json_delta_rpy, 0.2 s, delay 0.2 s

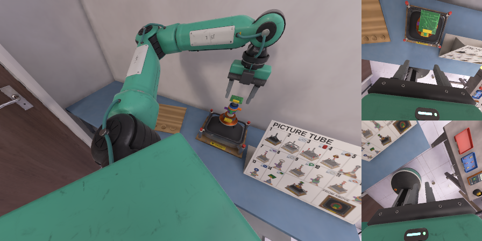R 454 -292 339, 1 0 -100, 17 -99 0, 18. L 473 279 370, 0 0 -100, 51 -86 0, 66. Base. Head 59 47. Camera 96 68 644, 35 59 -73, 86 -52 0

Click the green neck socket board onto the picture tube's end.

{"done": true}
